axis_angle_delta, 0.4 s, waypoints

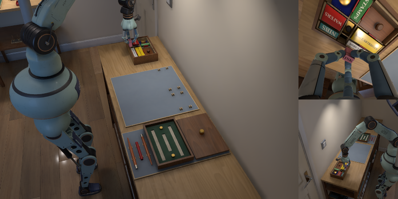R 454 286 109, -1 0 -100, 5 -100 0, 17, tips 0 -17 146, 13 8 146, -15 8 146. Base. Camera 182 -1165 952, 19 72 -67, 96 -28 -3

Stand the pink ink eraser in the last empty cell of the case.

position: 1.4 2.9 -0.9; rotation: 0.14 -0.14 -0.98 2.5; gripper: 0.2; thumb: 0.0 0.8 -0.4; index: -1.1 -0.6 -0.6; middle: 1.1 -0.5 -0.5
